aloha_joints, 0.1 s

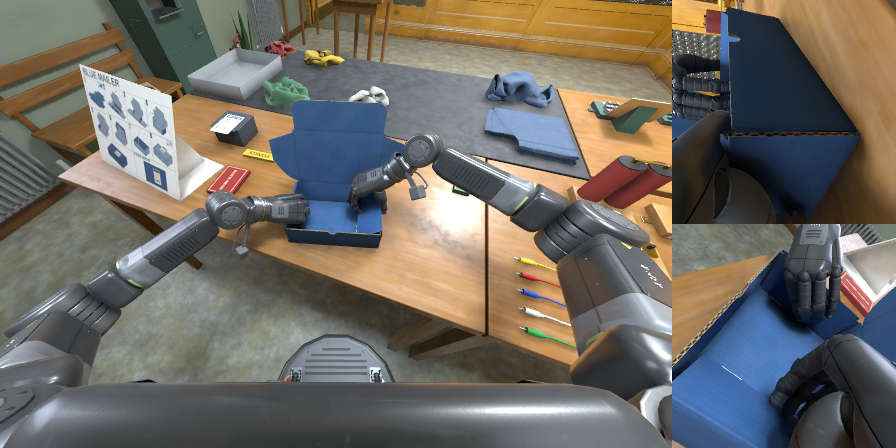R joints 68 36 -71 89 95 -63 -43, 478 -77 56, 1 3 -100, 5 100 3, 53, tips 17 -11 123, 21 57 125, 4 57 125, -12 57 122, -27 59 109. L joints 35 45 -48 107 70 -40 -71, 488 104 23, 65 -15 -75, 12 99 -9, 9, tips 13 -20 124, 20 -43 123, 5 -44 124, -12 -47 121, -28 -49 110. Torso joints 289. Base. Head 0 53. Camera 83 -3 548, 57 0 -82, 0 -100 0
[0.617, 0.780, -0.842, 1.868, 1.216, -0.704, -1.236, 0.09, 0.013, -0.020, 0.124, 0.020, -0.043, 0.123, 0.005, -0.044, 0.124, -0.012, -0.047, 0.121, -0.028, -0.049, 0.110, 1.185, 0.633, -1.246, 1.556, 1.666, -1.100, -0.758, 0.56, 0.017, -0.011, 0.123, 0.021, 0.057, 0.125, 0.004, 0.057, 0.125, -0.012, 0.057, 0.122, -0.027, 0.059, 0.109, 0.289, 0.000, 0.000, 0.000, 0.002, 0.919]

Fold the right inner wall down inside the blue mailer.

[0.596, 0.786, -0.847, 1.842, 1.281, -0.657, -1.334, 0.00, 0.015, -0.033, 0.122, 0.020, -0.039, 0.121, 0.005, -0.043, 0.123, -0.012, -0.046, 0.120, -0.028, -0.049, 0.110, 1.180, 0.623, -1.263, 1.544, 1.647, -1.102, -0.754, 0.41, 0.015, -0.006, 0.125, 0.021, 0.053, 0.125, 0.004, 0.056, 0.126, -0.012, 0.052, 0.122, -0.027, 0.053, 0.109, 0.288, 0.000, 0.000, 0.000, 0.004, 0.917]
